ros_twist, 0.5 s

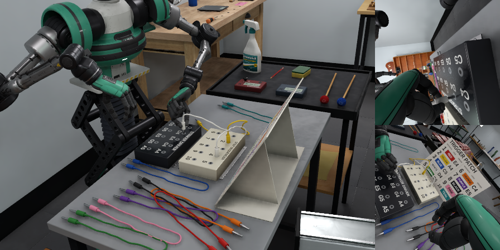R 368 -299 1043, -1 0 -100, 74 67 0, 18, tips 15 30 124, 21 63 125, 4 63 125, -12 64 122, -27 66 109. L 366 -16 884, 69 -41 -60, 51 86 -1, 0, tips 15 -36 123, 16 -58 125, 6 -44 67, -10 -40 59, -21 -39 53. Base. Camera 1230 -990 1550, -58 67 -46, 78 63 -7

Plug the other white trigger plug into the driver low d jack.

right_twist: {linear: {x: 0.000, y: 0.000, z: 0.000}, angular: {x: 0.00, y: 0.00, z: 0.00}}
right_gripper: {position: 0.018}
right_thumb: {thumb_x: 0.000, thumb_y: 0.000, thumb_z: 0.000}
right_index: {index_x: 0.000, index_y: 0.000, index_z: 0.000}
right_middle: {middle_x: 0.000, middle_y: 0.000, middle_z: 0.000}
right_ring: {ring_x: 0.000, ring_y: 0.000, ring_z: 0.000}
right_little: {little_x: 0.000, little_y: 0.000, little_z: 0.000}
left_twist: {linear: {x: 0.000, y: 0.000, z: -0.038}, angular: {x: 0.00, y: 0.00, z: 0.00}}
left_gripper: {position: 0.000}
left_thumb: {thumb_x: 0.000, thumb_y: 0.000, thumb_z: 0.000}
left_index: {index_x: 0.000, index_y: 0.000, index_z: 0.000}
left_middle: {middle_x: 0.000, middle_y: 0.000, middle_z: -0.005}
left_ring: {ring_x: -0.002, ring_y: -0.001, ring_z: -0.003}
left_little: {little_x: 0.000, little_y: 0.000, little_z: 0.000}
cmd_vel: {linear: {x: 0.000, y: 0.000}, angular: {z: 0.000}}
